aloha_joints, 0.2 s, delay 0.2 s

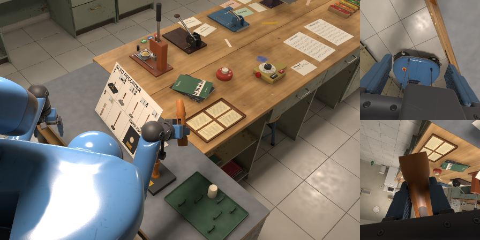R joints 29 10 134 -11 -94 -19, 481 -492 368, 57 -54 -62, 41 84 -37, 32. L joints -16 41 68 0 -110 16, 636 54 219, 0 0 -100, 0 -100 0, 94. Torso joints 755. Base. Camera -480 -320 1409, 70 -12 -71, -10 -99 6
[-0.283, 0.720, 1.193, -0.001, -1.913, 0.282, 1.00, 0.514, 0.178, 2.347, -0.197, -1.635, -0.339, 0.34, 0.755, 0.000, 0.000, 0.000]

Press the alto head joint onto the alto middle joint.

[-0.283, 0.720, 1.193, 0.000, -1.913, 0.282, 1.00, 0.306, 0.177, 2.399, -0.441, -1.519, -0.037, 0.00, 0.755, 0.000, 0.000, 0.000]
